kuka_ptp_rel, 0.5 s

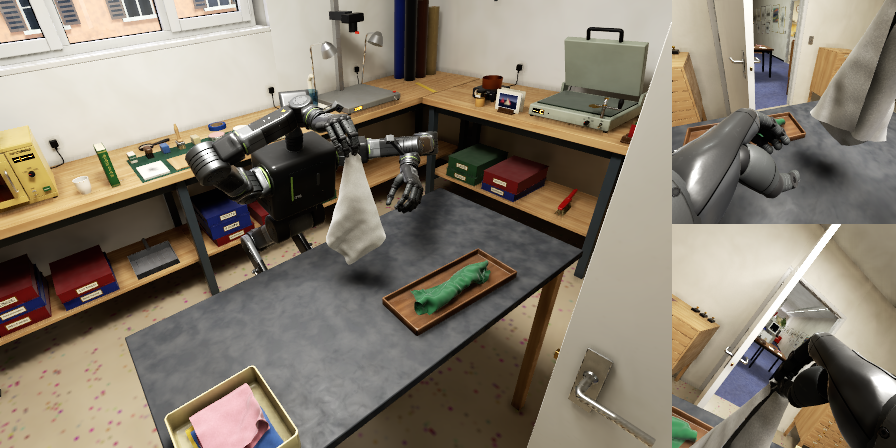R joints 146 33 -85 108 57 -85 76, 519 -79 418, 71 0 -71, 71 0 71, 0, tips 11 45 122, 19 52 125, 5 56 126, -13 48 122, -27 50 110. L joints 99 57 -69 118 84 -47 68, 501 80 186, 0 -72 -70, -97 17 -17, 38, tips 15 -20 124, 21 -73 125, 4 -73 125, -12 -74 122, -28 -75 109. Torso joints 179. Base. Camera 1292 -673 823, -70 47 -54, 59 80 -8

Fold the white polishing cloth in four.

R: PTP_REL {A1 0.01, A2 -0.10, A3 0.00, A4 -0.05, A5 0.00, A6 -0.03, A7 0.01}
L: PTP_REL {A1 -0.03, A2 0.08, A3 0.01, A4 0.00, A5 0.08, A6 0.04, A7 -0.08}
L: GRIP(38.0)
SET_base({forward -1.1, left -151.5, turn_left 0.00})
